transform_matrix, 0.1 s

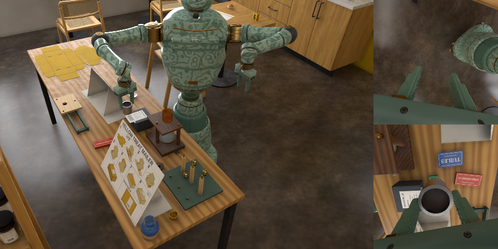R 451 -372 261, 1 0 -100, 64 -77 0, 57. L 399 244 340, 0 1 -100, -82 -57 0, 49. Base. Camera 1823 -153 1292, -76 6 -65, 4 100 4
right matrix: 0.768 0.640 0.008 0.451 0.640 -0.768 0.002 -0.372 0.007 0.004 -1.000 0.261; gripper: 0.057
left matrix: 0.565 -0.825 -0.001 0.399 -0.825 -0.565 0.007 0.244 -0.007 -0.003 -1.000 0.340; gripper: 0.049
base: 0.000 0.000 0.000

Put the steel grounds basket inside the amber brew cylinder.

right matrix: 0.767 0.641 0.006 0.453 0.641 -0.767 0.006 -0.320 0.008 -0.001 -1.000 0.282; gripper: 0.051
left matrix: 0.565 -0.825 -0.001 0.399 -0.825 -0.565 0.006 0.245 -0.006 -0.003 -1.000 0.340
